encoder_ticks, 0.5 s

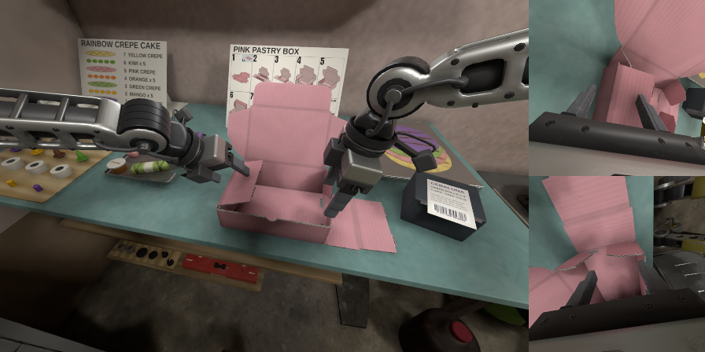R joints 125 26 -124 108 -61 57 -24, 411 -62 103, 4 18 -98, -100 2 -4, 73. L joints 112 61 -117 126 -109 46 -99, 452 158 85, 49 -35 -80, 0 -91 41, 70. Torso joints 308. Base. Camera 122 15 389, 74 14 -66, 18 -98 0
3473,2347,642,3276,1358,2698,1779,73,3318,2737,715,3484,810,2566,917,70,308,0,0,2048

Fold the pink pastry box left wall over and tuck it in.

3439,2351,637,3191,1358,2720,1701,108,3316,2732,711,3480,809,2572,918,70,308,0,0,2048
